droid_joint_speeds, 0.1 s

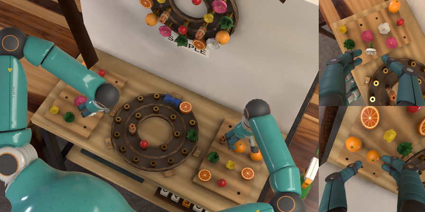R joints 123 84 -88 101 105 -80 -88, 540 -287 907, 8 7 -99, -64 77 0, 46, tips 0 -32 145, 12 31 147, -12 30 146. L joints 153 62 -110 131 -81 88 63, 418 192 932, 23 41 -88, 88 -47 1, 45, tips 0 32 146, 12 -31 147, -12 -31 147. Torso joints 366. Base. Camera -286 -397 2428, 46 23 -86, 47 -88 2

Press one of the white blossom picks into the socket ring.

[0.00, 0.00, 0.00, 0.01, 0.00, 0.00, 0.01, 0.64, 0.000, 0.000, 0.000, 0.000, 0.000, 0.000, 0.000, 0.000, 0.000, 0.02, -0.62, -0.11, 0.10, -0.20, 0.31, 0.57, 0.64, 0.000, 0.000, 0.000, 0.000, 0.000, 0.000, 0.000, 0.000, 0.000, 0.000, 0.000, 0.000, 0.00]
